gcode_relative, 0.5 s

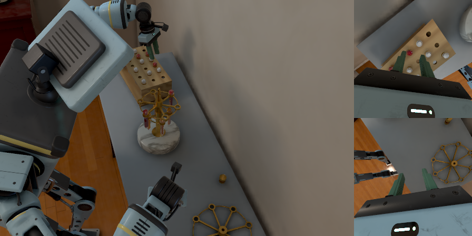R 478 -169 220, 1 43 -90, 100 -3 -1, 46. L 378 611 181, 23 -12 -97, -44 -90 0, 36. Base. Camera 481 -730 1220, 1 67 -74, 100 3 5

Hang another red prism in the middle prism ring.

T2 G91 G1 X0.0 Y6.8 Z-27.0 A0.2 B-0.4 C0.9 S36.1
